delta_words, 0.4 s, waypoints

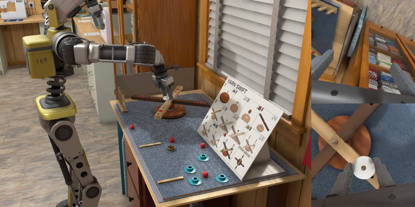R 46 639 1619, 23 96 18, 61 0 -79, 40. L -334 341 2002, 23 97 11, -43 0 90, 110. Base. Camera 778, -1 39 92, 100 2 0

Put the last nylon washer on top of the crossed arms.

R left 7 up 4 away 61 tipaway 0 close 40 L right 0 tipaway 0 B500500500
